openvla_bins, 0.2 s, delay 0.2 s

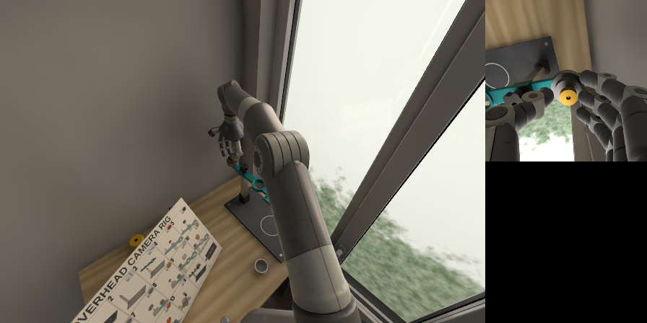R -47 -34 900, -1 76 65, -44 -59 68, 34, tips 0 -30 176, 30 27 178, 0 28 178, -30 27 178. Base. Camera 831, 0 -76 -65

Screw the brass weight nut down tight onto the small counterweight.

129 127 129 128 69 78 57 128 128 128 128 128 128 128 128 128 128 128 128 128 128 128
